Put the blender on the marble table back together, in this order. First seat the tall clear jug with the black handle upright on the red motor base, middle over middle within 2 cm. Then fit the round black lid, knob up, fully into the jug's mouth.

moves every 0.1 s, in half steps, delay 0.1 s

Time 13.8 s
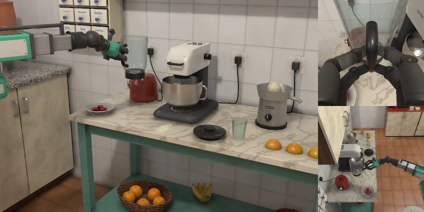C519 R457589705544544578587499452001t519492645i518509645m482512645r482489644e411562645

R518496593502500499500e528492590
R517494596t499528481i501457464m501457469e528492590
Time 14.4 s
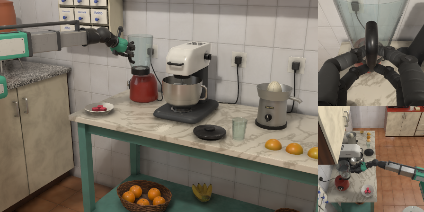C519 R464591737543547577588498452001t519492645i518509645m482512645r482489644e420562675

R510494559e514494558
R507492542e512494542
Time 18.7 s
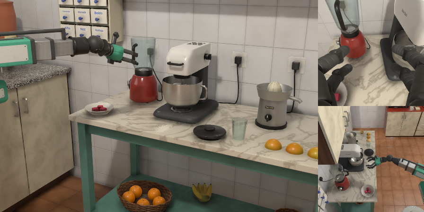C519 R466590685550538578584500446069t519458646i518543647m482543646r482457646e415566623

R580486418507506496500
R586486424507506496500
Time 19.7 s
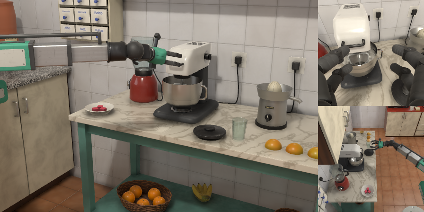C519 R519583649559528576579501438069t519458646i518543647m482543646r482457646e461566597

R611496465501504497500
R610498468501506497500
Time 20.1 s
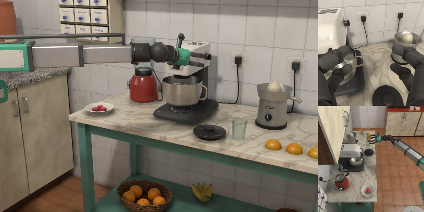C519 R543583641562526574577500436069t519458646i518543647m482543646r482457646e483566592

R567500485
R545500491500502500500
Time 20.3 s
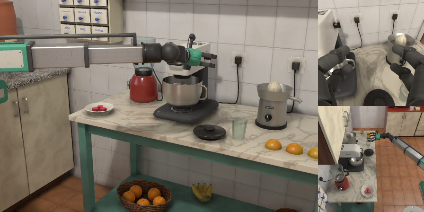C519 R553582639563526573576500435069t519458646i518543647m482543646r482457646e491566591

R522500494
hold
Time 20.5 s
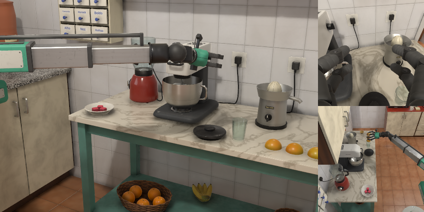C519 R557583638563526573576500435069t519458646i518543647m482543646r482457646e493566590

hold
hold
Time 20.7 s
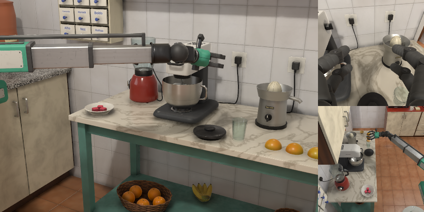C519 R557583638563526573576500435069t519458646i518543647m482543646r482457646e493566590

hold
hold
R500508500e498508501
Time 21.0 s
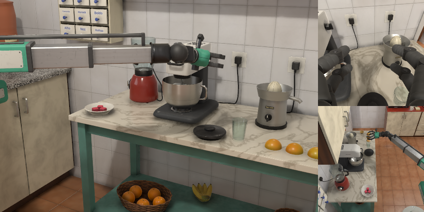C519 R557583638563526573576500435069t519458646i518543647m482543646r482457646e493566590

R500516500e498518501
R500526500e498526501
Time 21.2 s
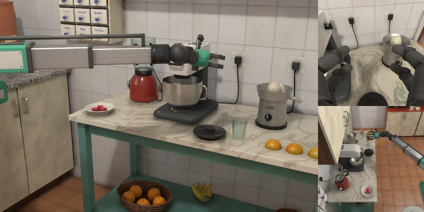C519 R557584638563526573576500435069t519458646i518543647m482543646r482457646e493568590

R500532500e498534501
R500540500e501538502
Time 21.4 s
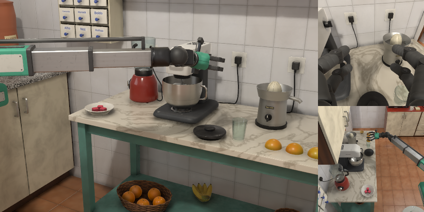C519 R557588638563526573576500434069t519458646i518543647m482543646r482457646e493572590

R500548500e501542502
R500554500e501544502
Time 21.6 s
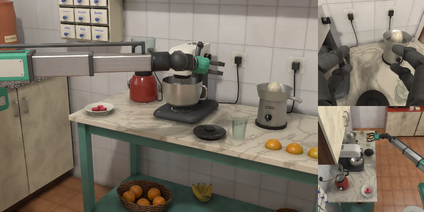C519 R557593638563526573576500434069t519458646i518543647m482543646r482457646e493577590

R500554500e501544502
R500552500e501544502
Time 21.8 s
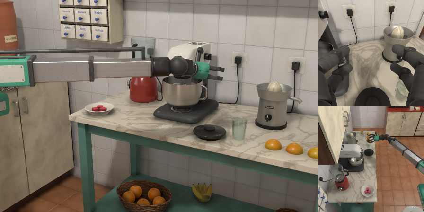C519 R557598638563527573576500434069t519458646i518543647m482543646r482457646e493582590

R500548500e501542502
R500550500e501542502
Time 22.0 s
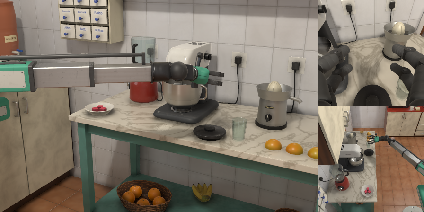C519 R557605638563528573576500434069t519458646i518543647m482543646r482457646e493587590

R500548500e501542502
R500548500e501542502
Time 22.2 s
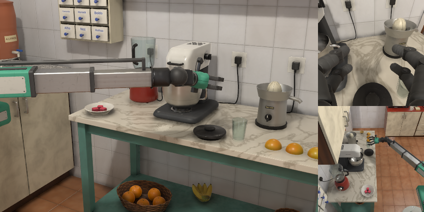C519 R557609638563528573576500435069t519458646i518543647m482543646r482457646e493592590

R500548500e500542500
R500548500e501542502
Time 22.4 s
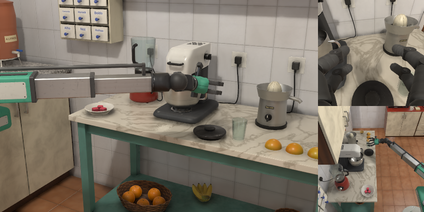C519 R557615638563528573576500435069t519458646i518543647m482543646r482457646e493597590

R500548500e501544502
R500548500e501542502
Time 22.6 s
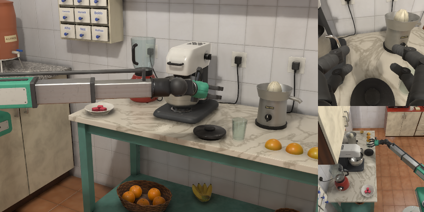C519 R557618638563528573576500434069t519458646i518543647m482543646r482457646e493602590

R500548500e501542502
R500548500e500542500
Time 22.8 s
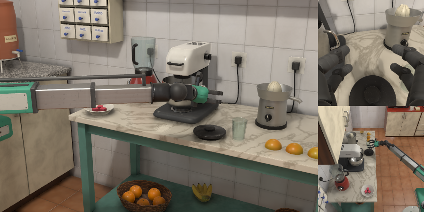C519 R557623638563527573576500434069t519458646i518543647m482543646r482457646e493607591

R500548500e500542500
R502550499e501544502
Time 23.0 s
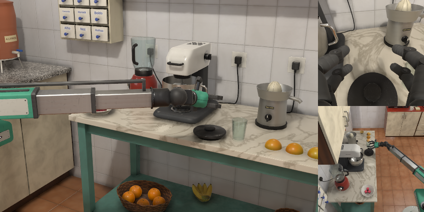C519 R557628638563527573576500435069t519458646i518543647m482543646r482457646e493612590

R502548499e500542500
R500548500e498542501
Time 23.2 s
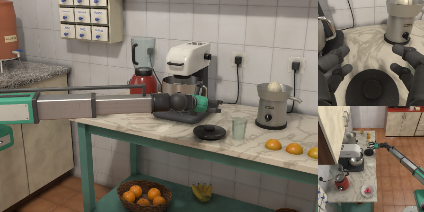C519 R557633638563528573576500434069t519458646i518543647m482543646r482457646e494617590

R498548501e498542501
R500550500e499542503
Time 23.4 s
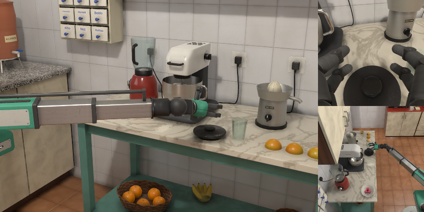C519 R557638638563527573576500435069t519458646i518543647m482543646r482457646e493622590

R500550500e500544500
R500548500e500544500
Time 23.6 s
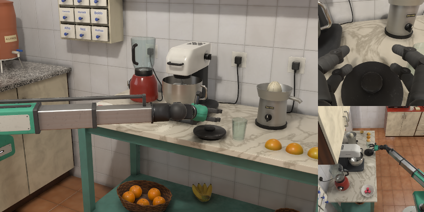C519 R557644638563528573576500435069t519458646i518543647m482543646r482457646e493627591

R500548500e498542501
R500544500e498544501
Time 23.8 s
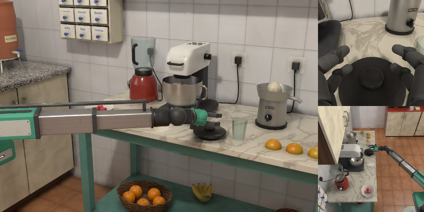C519 R557649638563528573576500435069t519458646i518543647m482543646r482457646e493632591

R500536500e497542499
R500528500e497534499
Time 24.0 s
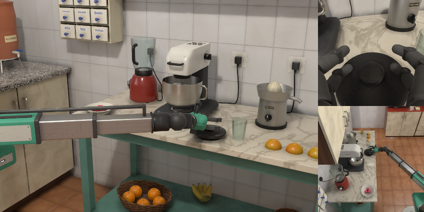C519 R557653638563526573576500435069t519458646i518543647m482543646r482457646e493636590

R500518500e500520500
R500506500
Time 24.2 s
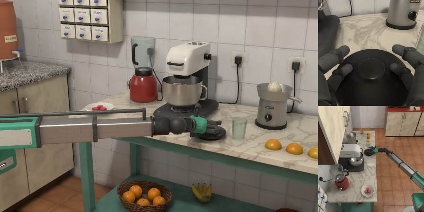C519 R557655638563526573576500435069t519458646i518543647m482543646r482457646e493639590

hold
hold
hold
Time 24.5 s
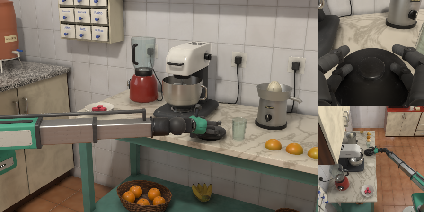C519 R557655638563526573576500435069t519458646i518543647m482543646r482457646e493639590

Rt500506500i500494500m500494500r500506500
Rt500512500i500488500m500488500r500512500
Rt500512500i500488500m500488500r500512500
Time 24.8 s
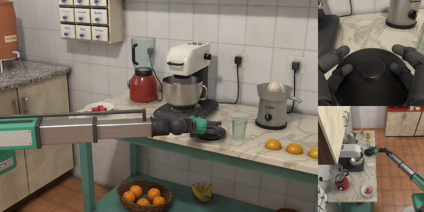C519 R557655638563526573576500435059t519463646i518538647m482539647r482462646e493639590

Rt500511500i500488500m500488500r500512500
Rt500506499i500490498m500490498r500509498
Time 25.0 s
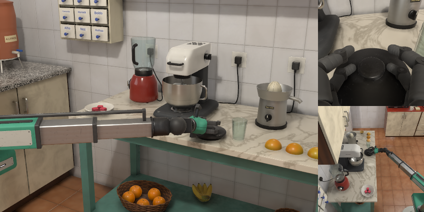C519 R557655638563526573576500435047t519469646i518532647m482533647r482467646e493639590

Rt500517495i500475492m500474492r500526492
Rt500527489i500462482m500458481r500542481
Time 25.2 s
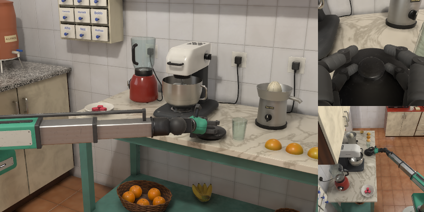C519 R557655638563526573576500435036t519473646i518526646m482531647r482469646e493639590

Rt500524490i500467484m500457481r500542481
Rt500487505i500517507m500496501r500504501
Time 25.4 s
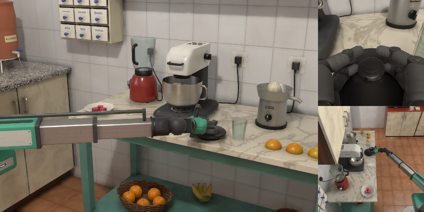C519 R557655638563526573576500435000t519491640i518503637m482530646r482470646e493639590

Rm500495501r500504501
Rr500505501
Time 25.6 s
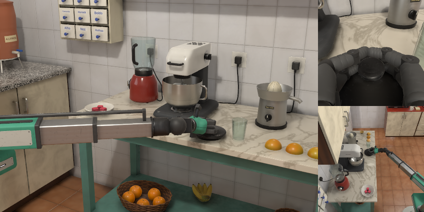C519 R557655638563526573576500435008t519485643i518509641m482531647r482469647e493639590

Rm500492500r500507500
Rm500491499r500508499
